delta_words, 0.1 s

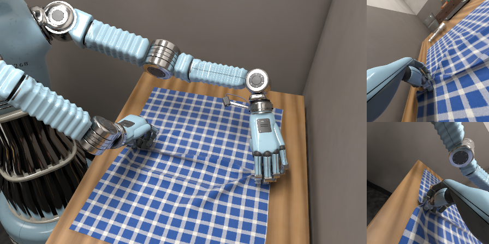R -128 737 710, 2 100 0, 41 0 91, 0, tips 18 84 125, 25 101 126, 8 94 128, -11 90 122, -28 93 106. L 223 736 610, 10 99 -3, -2 3 100, 14, tips 16 -75 127, 25 -107 127, 6 -103 127, -11 -104 123, -28 -106 106. Camera 752, 1 67 74, 100 -2 0

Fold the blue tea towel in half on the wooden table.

R left 1 down 3 tipaway 0t500517492i499494499m498490497r500500500l500500500 L down 4 away 2 tipaway 0 close 3t500501499i500504501m500505500r500505500l500505500
